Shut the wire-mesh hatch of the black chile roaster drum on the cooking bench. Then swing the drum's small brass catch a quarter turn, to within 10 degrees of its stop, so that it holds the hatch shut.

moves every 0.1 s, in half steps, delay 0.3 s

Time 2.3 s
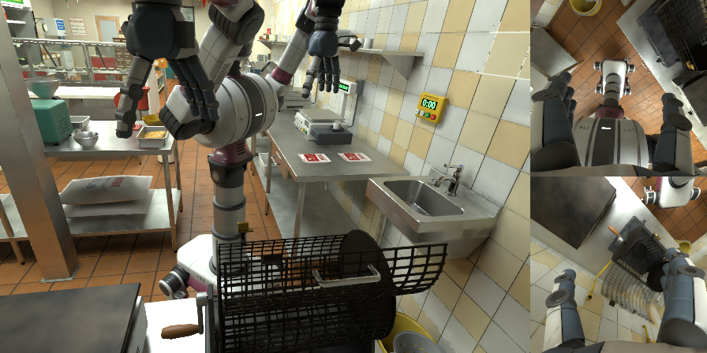C525 R463528360500600500556500583126t500425645i523574647m500574647r477574647e482488435 L537529458500600500444500417126t500576645i523426647m500426647r477426647e539481537

hold
R511506497497494501500
R529516493495486502500
R551526489490476502500
R570534483488466501500
R578540481486460501500
R584544479484458500500
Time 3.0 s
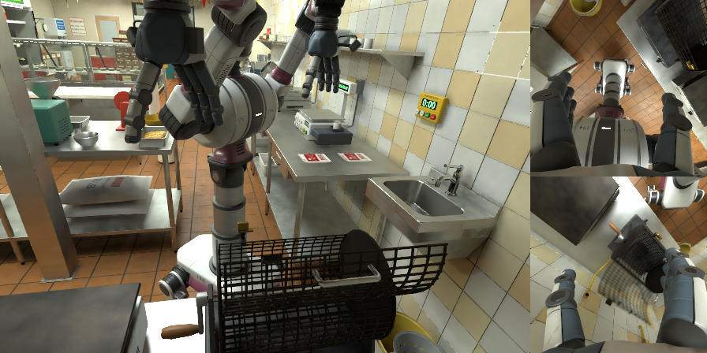C525 R467530359499600497550503586126t500425645i523574647m500574647r477574647e483488436 L537529458500600500444500417126t500576645i523426647m500426647r477426647e539481537

R586544478483458502500
R588546479483458502500
R589546477484456500500
R586546478484456500500
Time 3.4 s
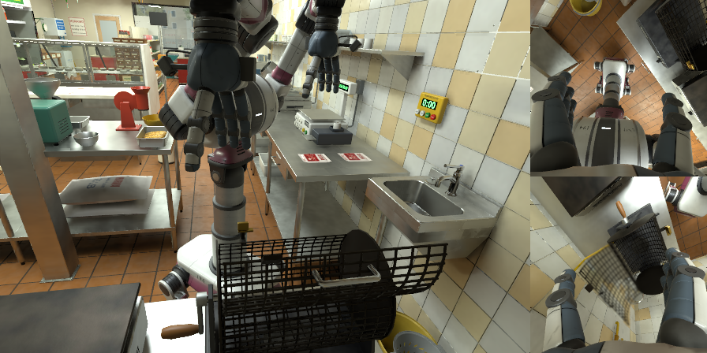C525 R484539354501599487523513596126t500425645i523574647m500574647r477574647e490492440 L537529458500600500444500417126t500576645i523426647m500426647r477426647e538481537

R579542479484460500500
R571536481486464501500
R560530485488470501500
R545524488491478500500
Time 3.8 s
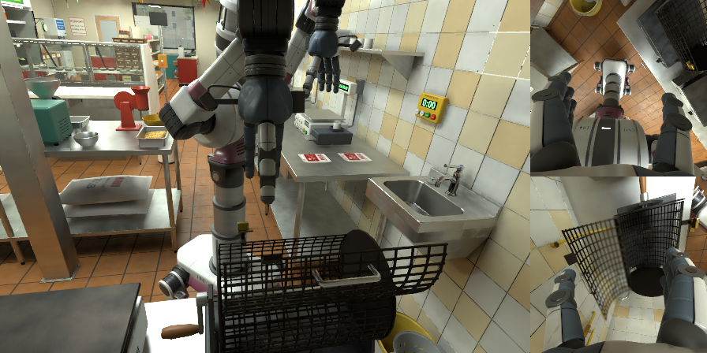C525 R503549349505597476491524597126t500425645i523574647m500574647r477574647e496496442 L537529458500600500444500417126t500576645i523426647m500426647r477426647e538481537

R529516493494486499500
R515508497496490500500
R505502498
R503500499
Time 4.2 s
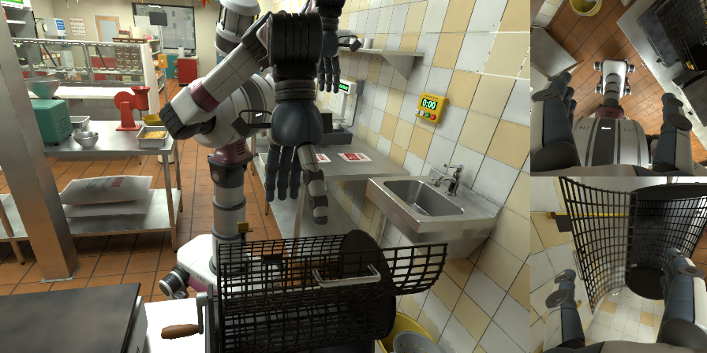C525 R515555346509595470472531591126t500425645i523574647m500574647r477574647e499500442 L537529458500600500444500417126t500576645i523426647m500426647r477426647e539481537

hold
hold
hold
Re483484498
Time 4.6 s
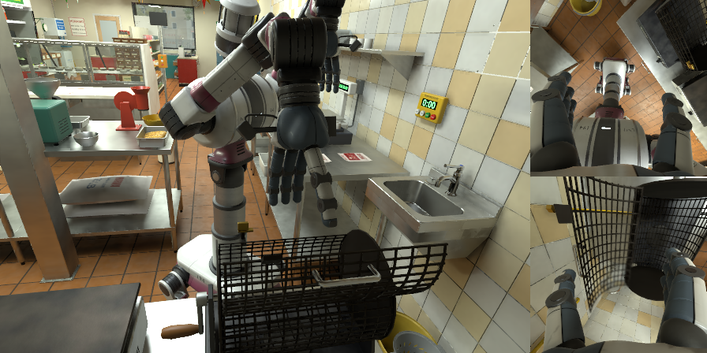C525 R516556346510595469469533589126t500425645i523574647m500574647r477574647e500500443 L537529458500600500444500417126t500576645i523426647m500426647r477426647e539481537

R498500499e464466495
Re456458490
Re452460488
Re449464484
Re449468482
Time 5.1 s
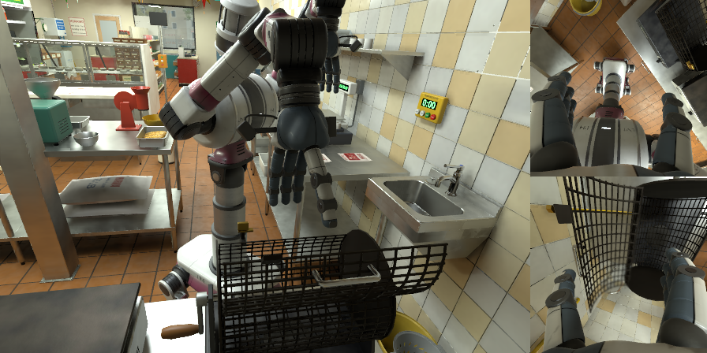C525 R516556345510594469470533589126t500425645i523574647m500574647r477574647e496497442 L537529458500600500444500417126t500576645i523426647m500426647r477426647e539481537

R503506490
R507518474
R510534464
R510540464
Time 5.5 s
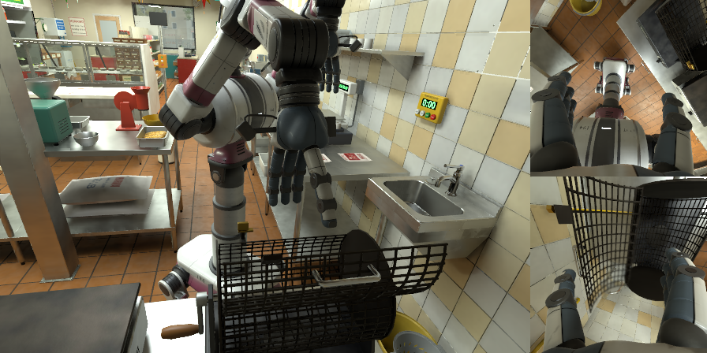C525 R516556345510595469470533589126t500425645i523574647m500574647r477574647e486489438 L537529458500600500444500417126t500576645i523426647m500426647r477426647e539481537

R504540475
R501538489
R498524508
R496500525502500501500e492486519
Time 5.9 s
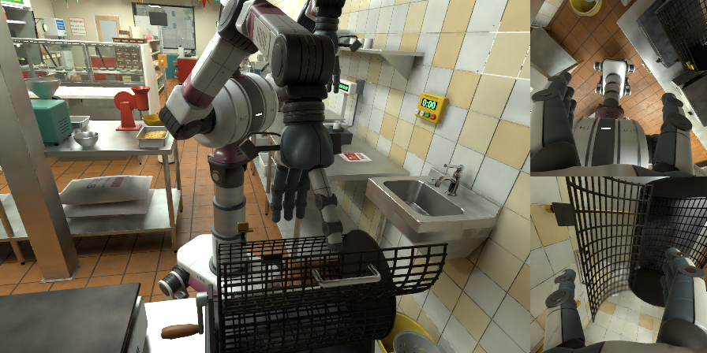C525 R518562339510595469470532590126t500425645i523574647m500574647r477574647e487493431 L537529458500600500444500417126t500576645i523426647m500426647r477426647e539481537

R493480544504500500500
R489470562508500502500
R486466581510500503500t500502501
R482470593512500504500
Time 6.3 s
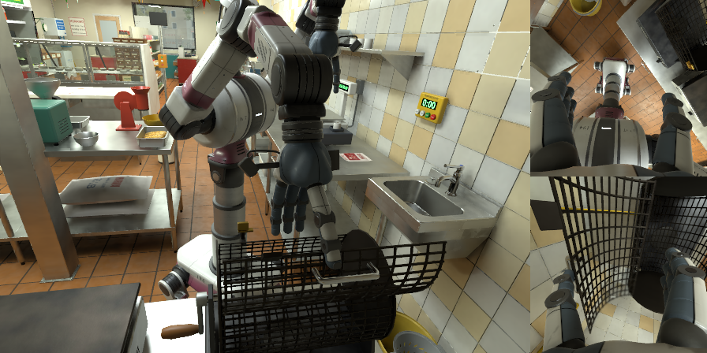C525 R518566340510595469470532590126t500423644i523574647m500574647r477574647e487493431 L537529458500600500444500417126t500576645i523426647m500426647r477426647e539481537

R481478599512500504500t500502501
R480490601513500505500t500501500
R480504601513500505500e474476566
R481516599513500505500e457470552
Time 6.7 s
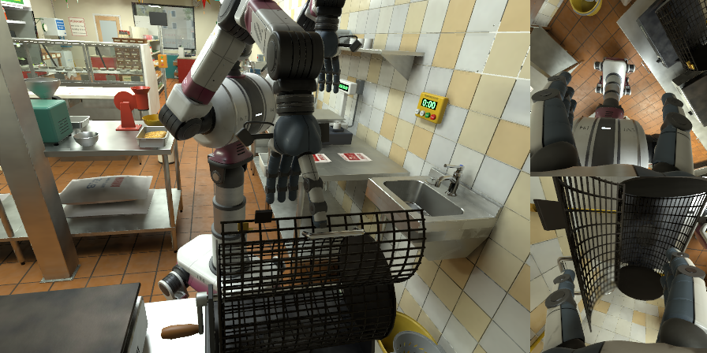C525 R515560356509596475469527591126t500424645i523574647m500574647r477574647e484487444 L537529458500600500444500417126t500576645i523426647m500426647r477426647e539481537

R482528593512500504500e452472540
R482540588510500503500e458478532
R486552581507500504500t500499500e466484525
R488560573e474488518
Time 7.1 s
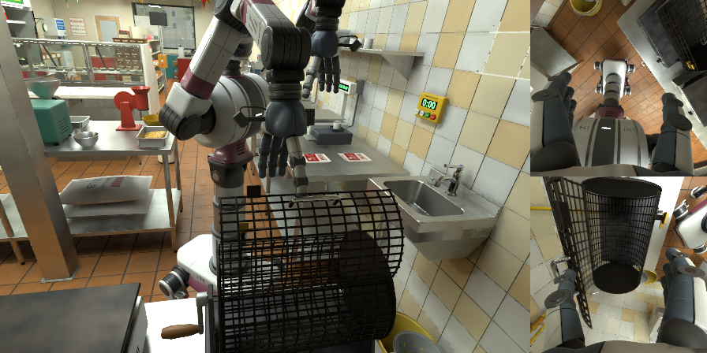C525 R511560378506598483469518593126t500425645i523574647m500574647r477574647e479481459 L537529458500600500444500417126t500576645i523426647m500426647r477426647e539481537

R489570562e483494511
R490578553498500499500e492498502
R493584544493500496500e502502501
R493588535487500495500e512504495
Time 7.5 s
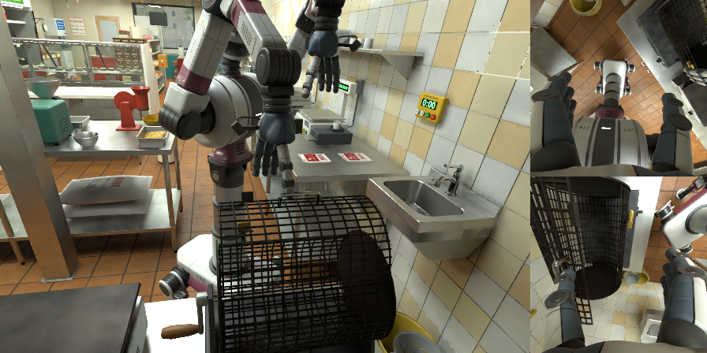C525 R507571395504599487469513594126t500424645i523574647m500574647r477574647e471477465 L537529458500600500444500417126t500576645i523426647m500426647r477426647e539481537

R495586527485500494500e522508489
R498574517485500494500e527512483
R498558508488500496500e526512482
R498538504495500497500e520510484
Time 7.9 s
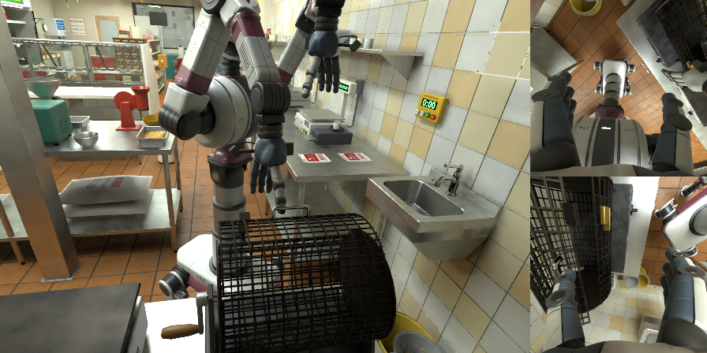C525 R506589405506598482469519593126t500425645i523574647m500574647r477574647e472478466 L537529458500600500444500417126t500576645i523426647m500426647r477426647e539481537

R499524502e516508488
R500516500
R501510498
R501508498
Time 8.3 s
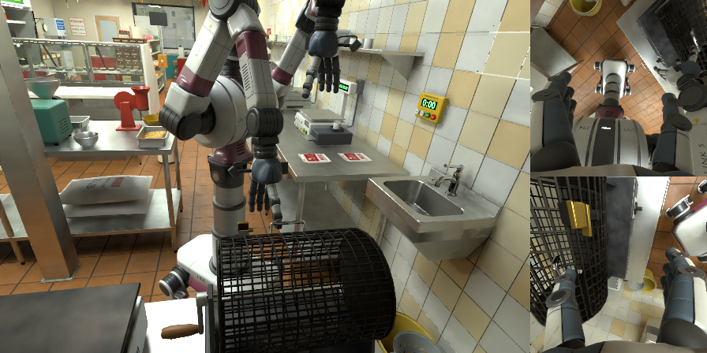C525 R505602408509596474470528591126t500425645i523574647m500574647r477574647e477480462 L537529458500600500444500417126t500576645i523426647m500426647r477426647e538481537

R500506500
R499506502
R500506500t500508500i500492500m500492500r500492500
R500506500t500512500i500488500m500488500r500488500
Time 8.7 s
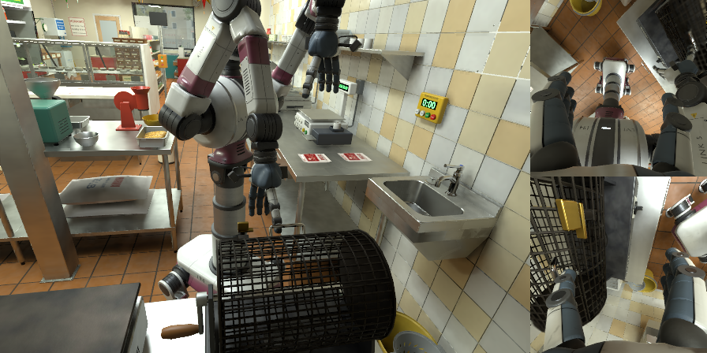C525 R505604407509596474470528591126t500425645i523574647m500574647r477574647e479481460 L537529458500600500444500417126t500576645i523426647m500426647r477426647e538481537

R500504500t500511500i500489500m500489500r500489500
Rt500509499i500490499m500490499r500490499
Rt500507499i500489499m500489499r500489499
Rt500506500i500489500m500489500r500489500
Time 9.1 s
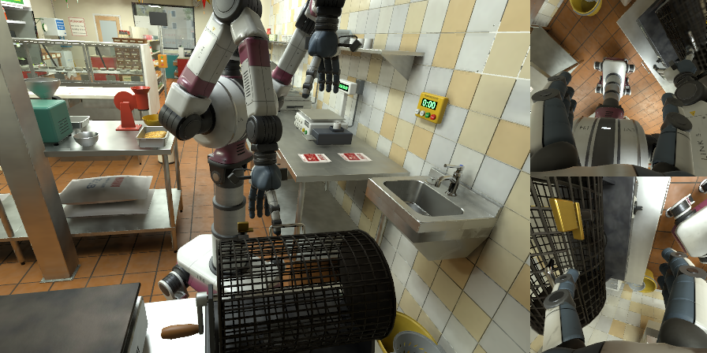C525 R505606408509596474470528591117t500431646i523566647m500566647r477566647e480482459 L537529458500600500444500417126t500576645i523426647m500426647r477426647e538481537

Rt500506500i500488500m500488500r500488500
Rt500507499i500487500m500487500r500487500
R501498503t500509500i500488500m500488500r500488500
R500492509506500501500t500509500i500488500m500488500r500488500
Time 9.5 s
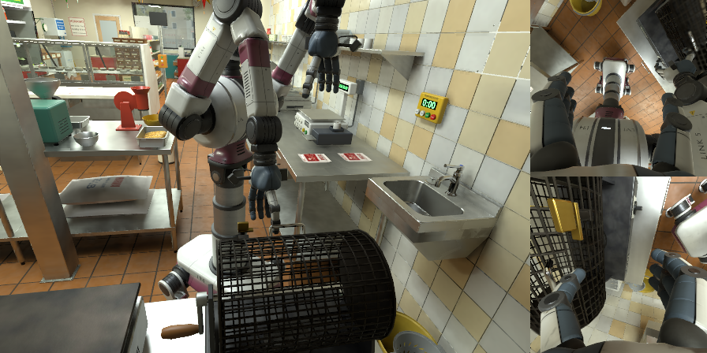C525 R505606408509596474470528591094t500441645i523553646m500553646r477553646e480482459 L537529458500600500444500417126t500576645i523426647m500426647r477426647e538481537

R498486512511500501500t500510500i500488500m500488500r500488500e492494511
R496478507510502503500t500510500i500488500m500488500r500488500e491494518
R497474501508502502500t500511500i500489500m500489500r500489500
R497468496506504501500t500511500i500495500m500495500r500495500
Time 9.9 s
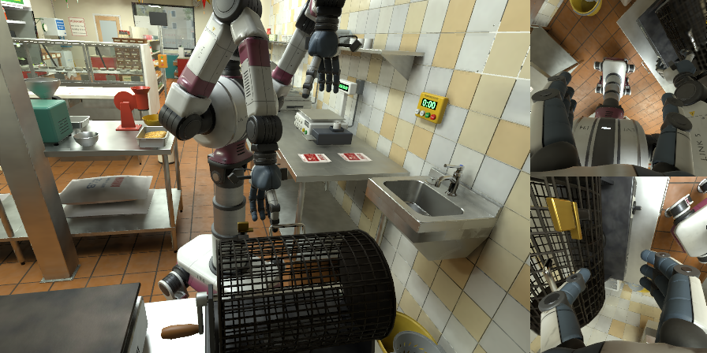C525 R505605409508597475469526592072t500449645i523538647m500538647r477538647e479481460 L537529458500600500444500417126t500576645i523426647m500426647r477426647e538481537

R494466494506504501500t500512500i500496500m500496500r500496500
R490466493505504503500t500512500e484492509
R490468488505504503500t500505500i500499500m500499500r500499500
R488470484505504503500t500507498i500496499m500496499r500496499
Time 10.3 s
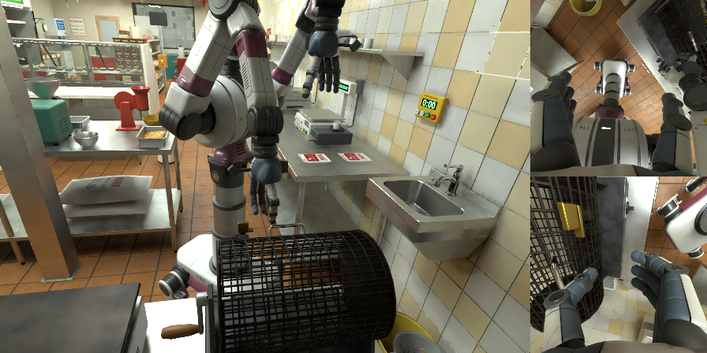C525 R504600409507598481471520594048t500460645i523526647m500526647r477526647e476480463 L537529458500600500444500417126t500576645i523426647m500426647r477426647e539481537

R484474483508504502500t500506500i500499500m500499500r500499500
R482478479508504502500t500508498i500497499m500497499r500497499
R480482478506504501500t500501500i500501500m500501500r500501500
R478484477505504503500t500501500e501502494
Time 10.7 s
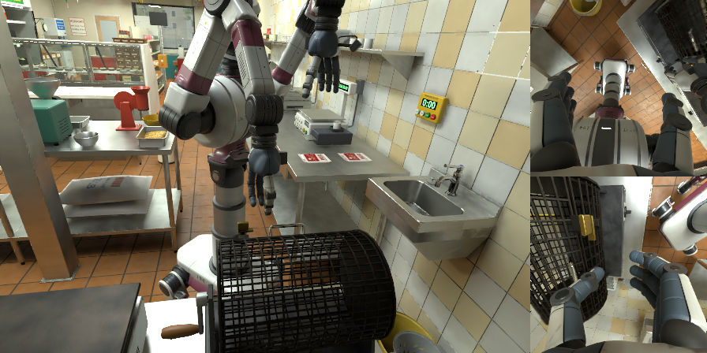C525 R502593407505599485473515595037t500469645i523524646m500524646r477524646e473478465 L537529458500600500444500417126t500576645i523426647m500426647r477426647e539481537

R477486474507504504500e512506495
R477490474507504504500e514506491
R478492473505504503500e510504485
R477494472506504501500e513506484
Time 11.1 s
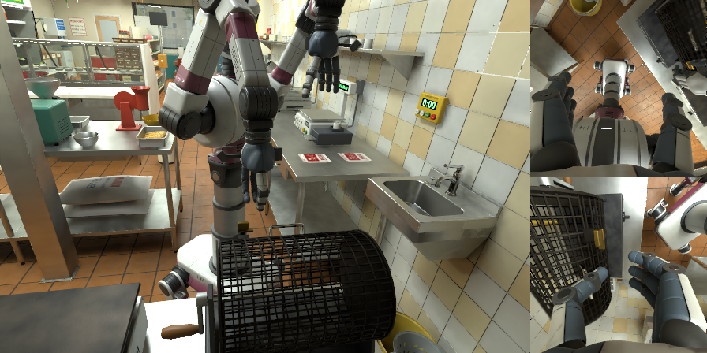C525 R498588403504599491476510597031t500474644i523523646m500523646r477523646e471477462 L537529458500600500444500417126t500576645i523426647m500426647r477426647e539481537

R477496474506504501500e516508483
R479498475505504503500e516508483
R482498479505504503500e513508484
R486500484e511506488
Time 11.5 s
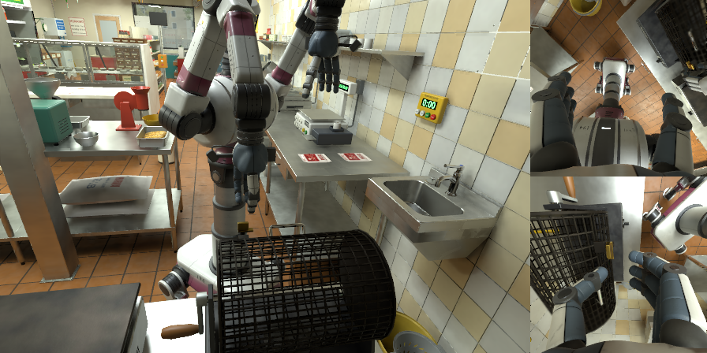C525 R493586397502600496479505598031t500475645i523523646m500523646r477523646e473478459 L537529458500600500444500417126t500576645i523426647m500426647r477426647e539481537

R489500487502502501500e511506492
R493500492
hold
hold
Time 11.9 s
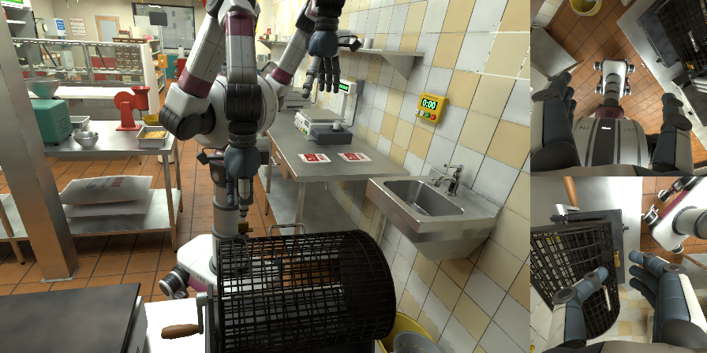C525 R489586393500600499481501598031t500475645i523523646m500523646r477523646e476480455 L537529458500600500444500417126t500576645i523426647m500426647r477426647e539481537

hold
R498526499t500504501i500496501m500496501r500496501
R496552498
R497554496t500505500i500496500m500496500r500496500
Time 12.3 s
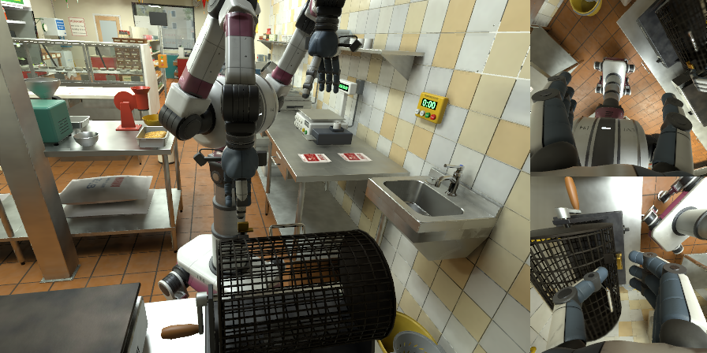C525 R488586391500600500482500598031t500475645i523523646m500523646r477523646e477480455 L537529458500600500444500417126t500576645i523426647m500426647r477426647e538481537

R500542500t500506500i500494500m500494500r500494500
R501528503t500506500i500494500m500494500r500494500
R499516502t500505500i500495500m500495500r500495500
R500508500t500506500i500494500m500494500r500494500
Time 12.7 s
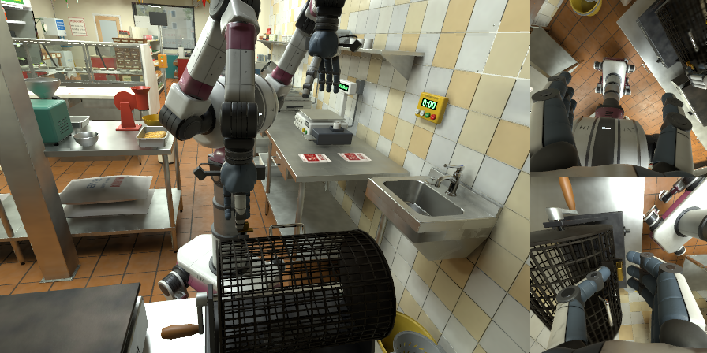C525 R487595391500600500482500598023t500479645i523519647m500519647r477519647e479482449 L537529458500600500444500417126t500576645i523426647m500426647r477426647e538481537

Rt500506500i500494500m500494500r500494500
Rt500506500i500494500m500494500r500494500
Rt500506500i500494500m500499500r500499500
R500500500500504500500t500501499i500494499m500500499r500500499
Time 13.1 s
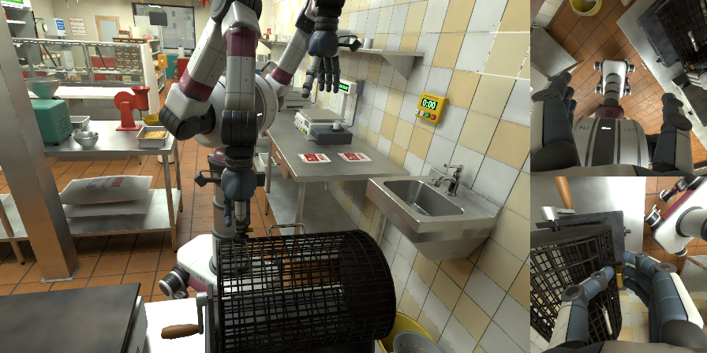C525 R488599391500600500482500598010t500485645i523513647m500513647r477513647e480483447 L537529458500600500444500417126t500576645i523426647m500426647r477426647e538481537

R500500500500524500500t500508496i500496498m500494497r500494497
R498500504500548500500t500516492i500494497m500489496r500489496e520510513
R499500506500576500500t500521488i500492495m500486494r500485494
R501498507500596500500t500519489e540522531
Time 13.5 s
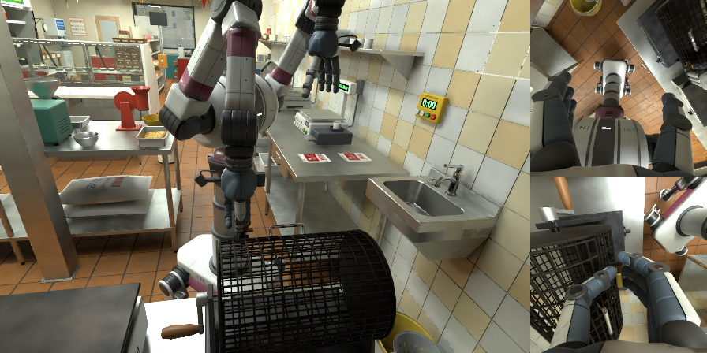C525 R488599391500600500485500599006t500488645i523506647m500511647r477512647e480483447 L537529458500600500444500417126t500576645i523426647m500426647r477426647e538481537

R502498508500606500500i500496498m500484494e521512520
R503498506500608500500t500518491e502500510
R504498505500606500500m500483493r500489495e494496503
R504498505500602500500e495496504
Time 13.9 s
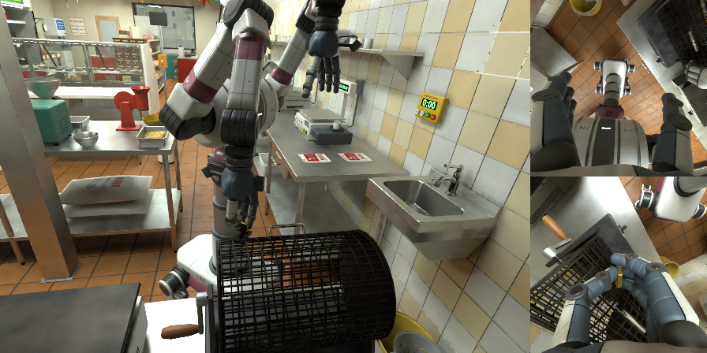C525 R488599393500600500543500590002t500491644i523498642m500512647r477508646e487487451 L537529458500600500444500417126t500576645i523426647m500426647r477426647e538481537

R505498503500590500500e496496503
R504498502500570500500e503500504
R503500499500540500500t500518490m500485494r500485494
R503500499500516500500r500482493
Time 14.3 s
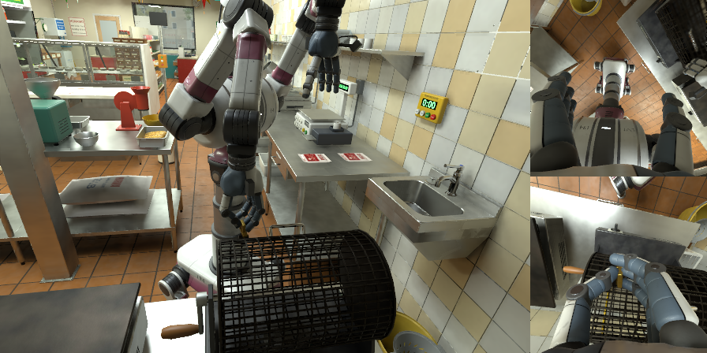C525 R489599394500600500593500536002t500491644i523497642m500511647r477510647e487487453 L537529458500600500444500417126t500576645i523426647m500426647r477426647e538481537

hold
hold
R500500500500498500500t500514492m500489495r500487495
R500500500499496502500t500505498m500496499r500496499
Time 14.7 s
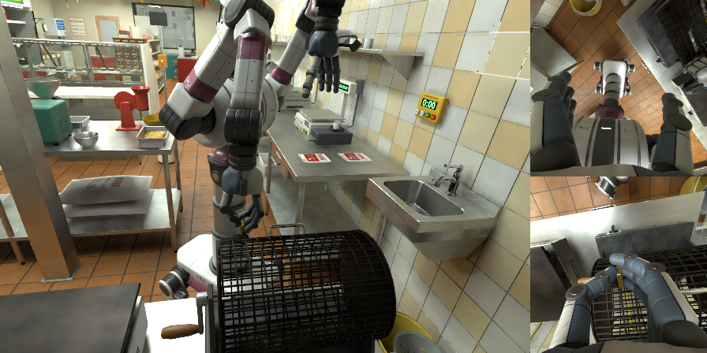C525 R489599394500600500599500512002t500491645i523497642m500510647r477512647e487487453 L537529458500600500444500417126t500576645i523426647m500426647r477426647e539481537

R498500499499494502500t500499500i500501500m500501500r500501500
R498500499500494500500t500498500i500502500m500502500r500502500
R498500499500496500500t500497500i500504501m500503500r500503500
R498496499500496500500t500496500i500505501m500504500r500504500
